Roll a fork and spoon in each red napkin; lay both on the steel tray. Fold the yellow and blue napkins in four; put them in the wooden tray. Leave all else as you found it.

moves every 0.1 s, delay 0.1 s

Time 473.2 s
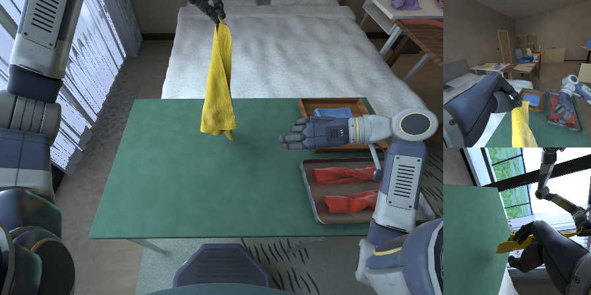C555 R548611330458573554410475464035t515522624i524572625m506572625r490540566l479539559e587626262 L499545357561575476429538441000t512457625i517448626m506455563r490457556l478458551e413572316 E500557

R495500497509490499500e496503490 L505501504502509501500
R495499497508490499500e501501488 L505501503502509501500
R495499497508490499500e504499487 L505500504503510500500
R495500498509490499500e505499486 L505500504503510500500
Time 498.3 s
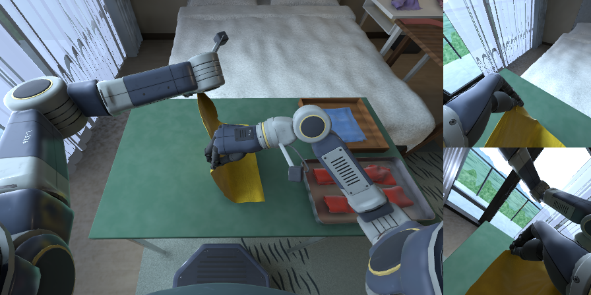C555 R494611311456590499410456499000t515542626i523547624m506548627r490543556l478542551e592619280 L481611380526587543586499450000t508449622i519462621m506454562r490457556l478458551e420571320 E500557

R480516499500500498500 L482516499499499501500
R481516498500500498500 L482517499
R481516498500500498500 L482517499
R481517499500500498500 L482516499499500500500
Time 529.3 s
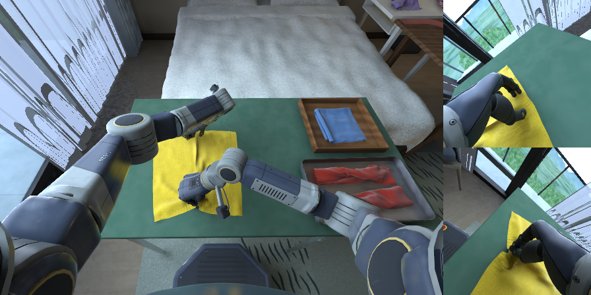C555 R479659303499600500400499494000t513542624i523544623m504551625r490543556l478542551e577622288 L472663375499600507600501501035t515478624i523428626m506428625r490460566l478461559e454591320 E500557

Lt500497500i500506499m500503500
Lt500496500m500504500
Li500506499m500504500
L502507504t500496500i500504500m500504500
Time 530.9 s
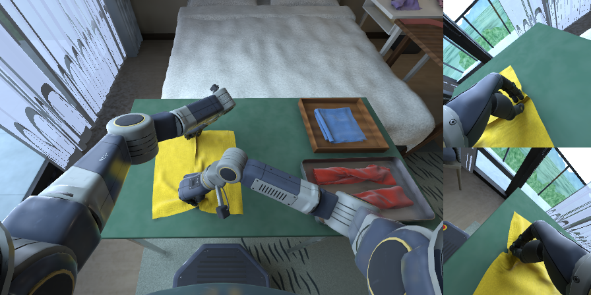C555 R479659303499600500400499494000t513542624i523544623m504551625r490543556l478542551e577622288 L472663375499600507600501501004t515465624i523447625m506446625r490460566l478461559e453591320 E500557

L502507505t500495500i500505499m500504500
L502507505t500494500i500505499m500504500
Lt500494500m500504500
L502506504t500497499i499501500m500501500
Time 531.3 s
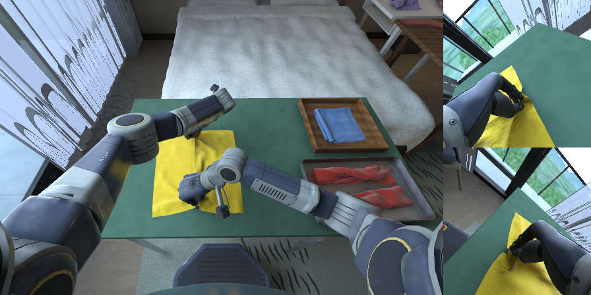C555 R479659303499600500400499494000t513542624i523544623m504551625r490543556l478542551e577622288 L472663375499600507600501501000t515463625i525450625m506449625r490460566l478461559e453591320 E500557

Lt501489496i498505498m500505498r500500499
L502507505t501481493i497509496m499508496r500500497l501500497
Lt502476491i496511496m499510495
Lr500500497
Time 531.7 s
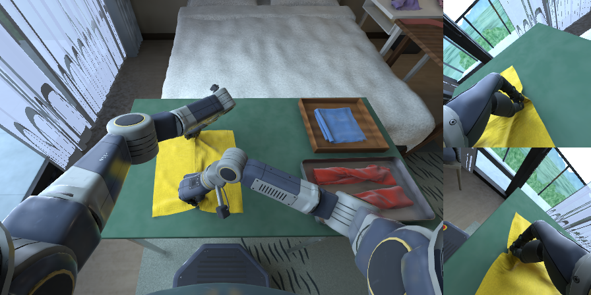C555 R479659303499600500400499494000t513542624i523544623m504551625r490543556l478542551e577622288 L472663375499600507600501501000t515463625i524453625m506451625r490460564l479461558e453591320 E500557

Lr500500497l501499497
Lr500500497
Li498512495r500500497
L502507504r500500497l500500498
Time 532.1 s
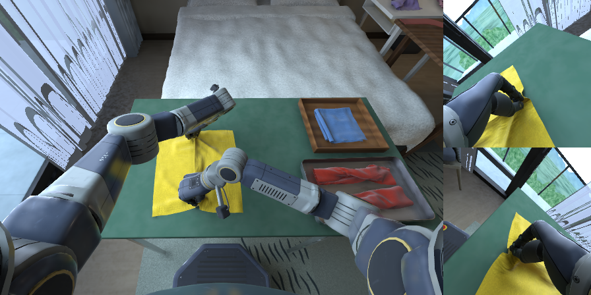C555 R479659303499600500400499494000t513542624i523544623m504551625r490543556l478542551e577622288 L472663375499600507600501501000t515462625i523451625m506451625r490460561l479460554e453591320 E500557

Ll500500498
Lr500499497
Ll500499499
Li496510496l500499499
Lr499499499
Ll500499499
Lr499499499
Lr500499499
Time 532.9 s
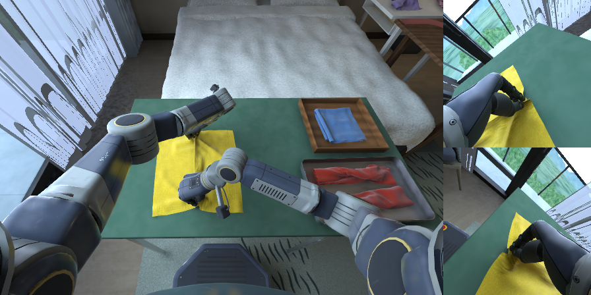C555 R479659303499600500400499494000t513542624i523544623m504551625r490543556l478542551e577622288 L472663375499600507600501501000t515462625i525452625m506451625r490457556l478458551e453591320 E500557

Lr500498499
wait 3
R499501502 L502505504500500500500
R499499502 L501502505501500500500
R500497502 L501497505502500500500
R500496501 L501493505503501500500
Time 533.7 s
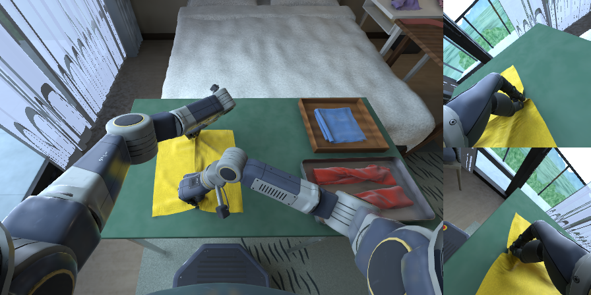C556 R479658303499600500400499494000t513542624i523544623m504551625r490543556l478542551e577622288 L472662375499600508600501501000t515461625i525452625m506451625r490457556l478458551e451591320 E500557

R500494500501500499500 L502490505503501500500
R499493500 L502489505503501500500
R499494501 L501490505503501499500
R500496501 L501492504503501499500
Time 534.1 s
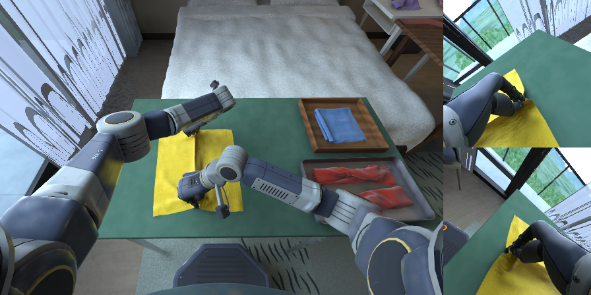C555 R479654303500600501400500494000t513542624i523544623m504551625r490543556l478542551e577621289 L472656376499599514600501499000t515461625i525452625m506451625r490457556l478458551e446590320 E500557

R500497501 L501494504
R500498501 L501497504501500500500
L502500504
R499501502
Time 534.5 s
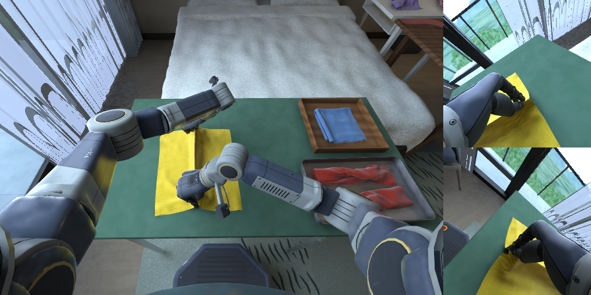C555 R479652302500600501400500494000t513542624i523544623m504551625r490543556l478542551e577621290 L472653376500599517600500498000t515461625i525452625m506451625r490457556l478458551e444589320 E500557

R499502502 L502503504500500500500
hold
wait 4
L502504504
hold
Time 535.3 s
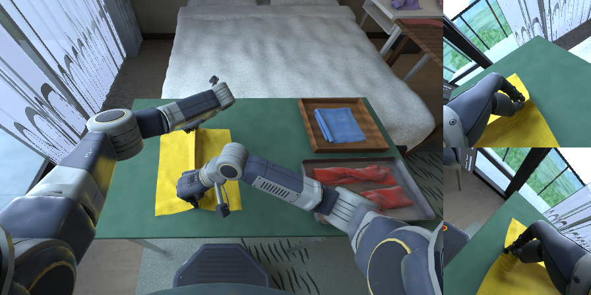C555 R479652303500600501400500494000t513542624i523544623m504551625r490543556l478542551e577621290 L472653376500599517600500498000t515461625i525452625m506451625r490457556l478458551e445589320 E500557

hold
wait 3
R500499502 L502499503500501500500
R500495502 L503495503501501500500
R500491501499500501500 L502491503501501500500
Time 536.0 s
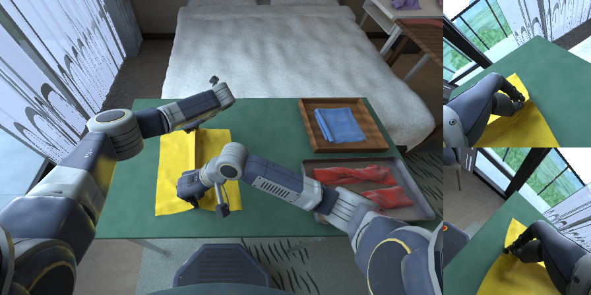C555 R479651303500600501400500494000t513542624i523544623m504551625r490543556l478542551e577621291 L472652376500598517600500497000t515461625i525452625m506451625r490457556l478458551e444589321 E500557

R501488501 L502488503501501500500e482491502
R502484502500500501500 L503484503502502500500
R501482502500500501500 L504482503502503500500
R501482502499500501500e502495505 L503481503502502500500
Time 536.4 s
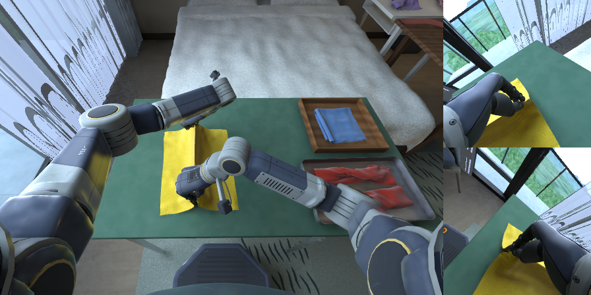C555 R480644303498600500400498495000t513542624i523544623m504551625r490543556l478542551e577619292 L473645376501598520600500495000t515461625i525452625m506451625r490457556l478458551e441585322 E500557

R501482502499500501500 L504481503502502500500
R502481502500500501500 L504482503502503499500
R502481502500500502500 L504482503502503499500
R502482502 L504481503502502500500
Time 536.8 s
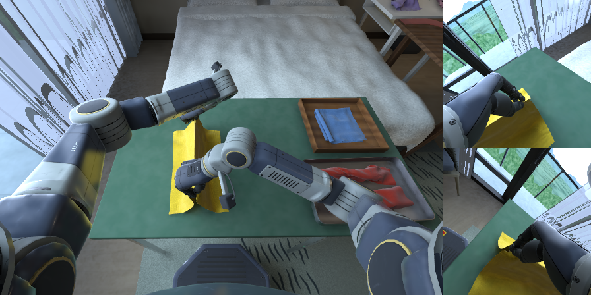C555 R481636303496600500400496495000t513542624i523544623m504551625r490543556l478542551e578617295 L474636376502597524600500491000t515461625i525452625m506451625r490457556l478458551e438582322 E500557

R502482502499500501500 L505482503502502500500
R505483502499500501500 L507483504502503500500e490488502
R508485503499501501500 L509485503502503500500e492488502
R511487503500501501500 L513487503502503500500
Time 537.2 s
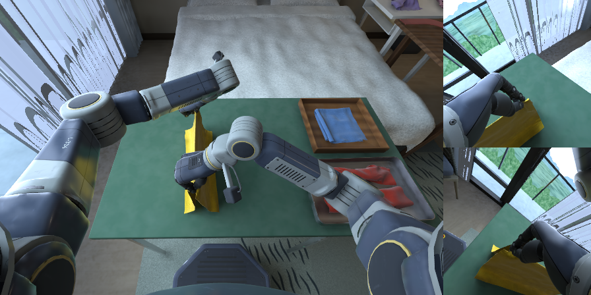C555 R482627303493600499400493496000t513542624i523544623m504551625r490543556l478542551e579615298 L476627377503596527599500487000t515461625i525453625m506451625r490457556l478458551e437578323 E500557

R514488503500501501500 L517489504502503499500
R517490504500501501500 L519490505503504499500
R518491504500501501500 L519491505503504499500
R518492504 L519492504502504499500
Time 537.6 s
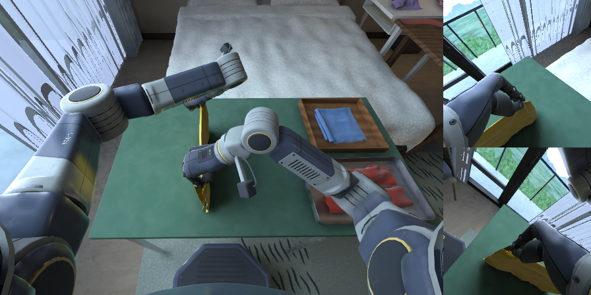C555 R489621304491600500400491497000t513542624i523544623m504551625r490543556l478542551e583615295 L483621378505595531598500482000t515461625i525453625m506451625r490457556l478458551e440576324 E500557

R518493504499501501500 L520493504502503500500
R519494503 L520495504502503500500
R520496503e514500488 L522497504502503499500e508492502
R520499503e514500487 L522500504501503499500
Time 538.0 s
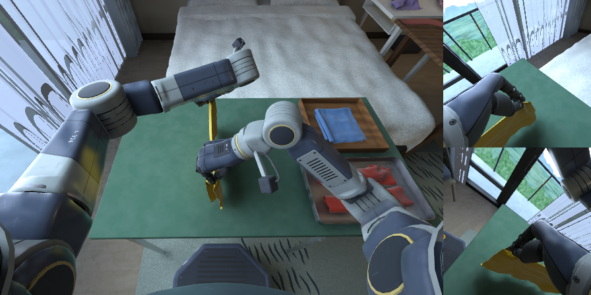C555 R497618305489599499401489499000t513542624i523544623m504551625r490543556l478542551e588615291 L491618379507594534597501477000t515461625i525453625m506451625r490457556l478458551e446574325 E500557

R520501503 L522502504501503500500
R520502504 L522503504501503500500
R520503504 L522503504501502499500
R518503503500500500500 L520503504501502499500
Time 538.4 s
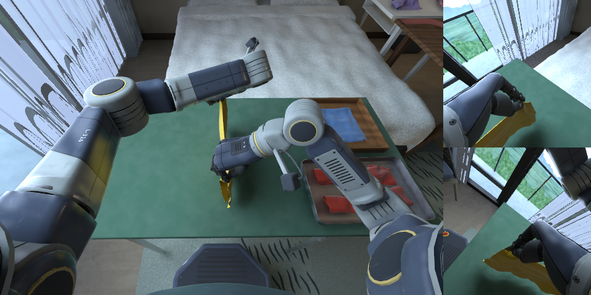C555 R506618306490599499401490499000t513542624i523544623m504551625r490543556l478542551e593616284 L500617379509593535596501473000t515461625i525453625m506451625r490457556l478458551e454573325 E500557

R515502502 L518503504
R511502502 L514503503501502500500
R508502503 L510503503
hold
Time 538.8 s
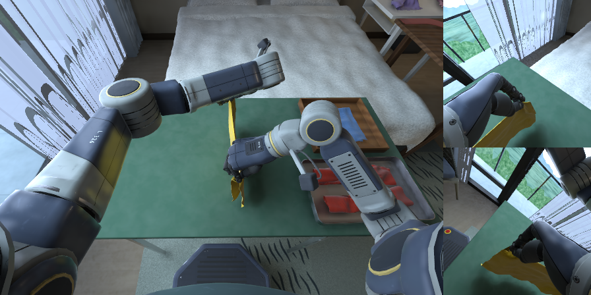C555 R513618306489599500401489499000t513542624i523544623m504551625r490543556l478542551e595617280 L507618380510593536595501470000t514461625i525453625m506450625r490457556l478458551e458573325 E500557

L502502503
L501502503
hold
hold
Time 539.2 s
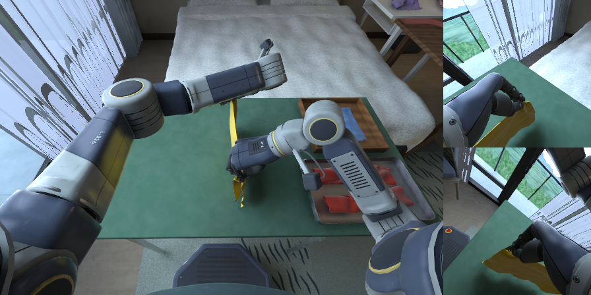C555 R513618306489599499401489499000t513542624i523544623m504551625r490543556l478542551e595617280 L507618380510593536595501470000t514461625i525453625m506450625r490457556l478458551e459573325 E500557

hold
hold
R499500502
hold
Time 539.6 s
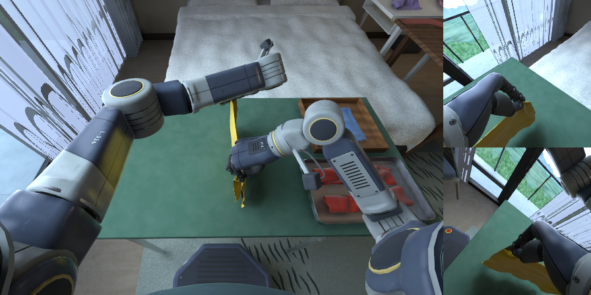C555 R513618306489599499401489499000t513542624i523544623m504551625r490543556l478542551e595616280 L507618380511593536595501470000t514461625i525453625m506450625r490457556l478458551e459573325 E500557

hold
hold
hold
hold
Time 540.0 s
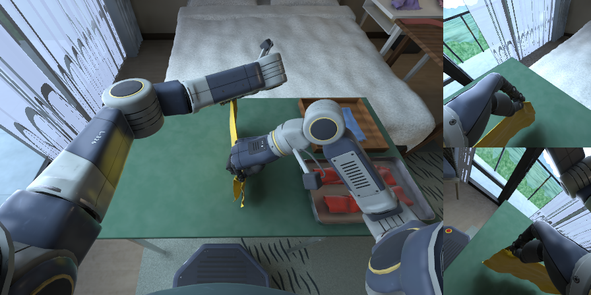C555 R513618306489599499401489499000t513542624i523544623m504551625r490543556l478542551e595616280 L507618380511593536595501470000t514461625i525453625m506450625r490457556l478458551e459573325 E500557

hold
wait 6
R497504502500500499500 L499505503499500499500
R495507502 L497508502499499499500
R492510501500500499500 L495511502e488501501
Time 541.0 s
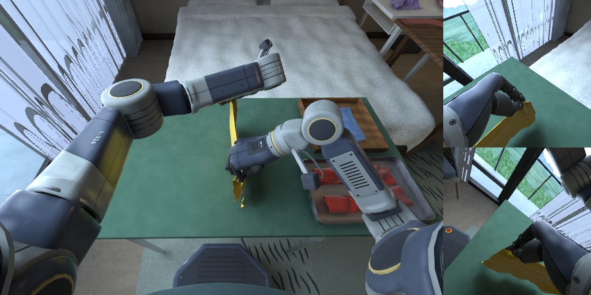C555 R513619306490600499400490499000t513542624i523544623m504551625r490543556l478542551e594617280 L506619380511593536596500471000t514461625i525453625m506450625r490457556l478458551e458574325 E500557

R490512501500500498500 L492513503499499499500e488501502
R486513501 L488514502499499500500e482502501
R482512501500500499500 L484513502499499500500
R479510500500500499500 L481511502
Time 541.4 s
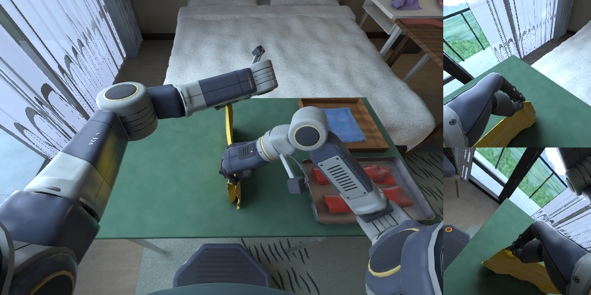C555 R507624306492600500400492499000t513542624i523544623m504551625r490543556l478542551e592618281 L501624380511593535596500472000t514461625i525453625m506451625r490457556l478458551e453576325 E500557

R478509500 L480510501499499500500
R478509500500500499500 L480509501
R478508500 L480509501
R478509500500500499500 L480510501
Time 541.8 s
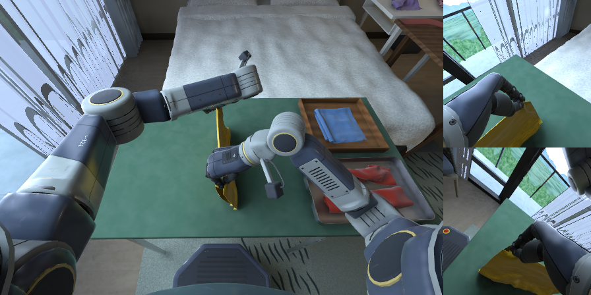C555 R498627305494600500400494499000t513542624i523544623m504551625r490543556l478542551e587619286 L492627379511593535596499473000t514461625i525453625m506451625r490457556l478458551e445579324 E500557

R478509501500500498500e490500511 L480510501499499500500e475500498
R479510501e490499511 L480511501
R480512500501500499500 L481512502499499500500
R480514500500499498500 L483514502499499499500
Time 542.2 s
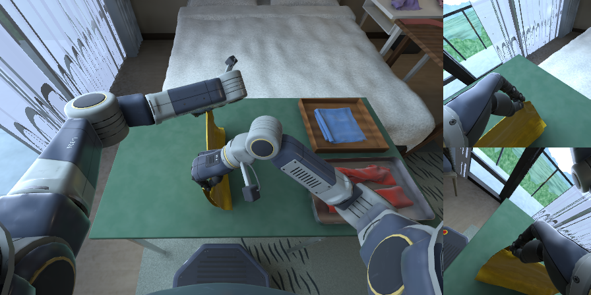C556 R489631304496600500400496499000t513542624i523544623m504551625r490543556l478542551e582618291 L483631378510594534597499474000t514461625i525453625m506451625r490457556l478458551e437581323 E500557

R481514500500499498500 L484515501498499499500
R481515501500500498500 L483515501
R481515500500500498500 L483516501499499499500
R482515500500499498500 L483516501499499499500
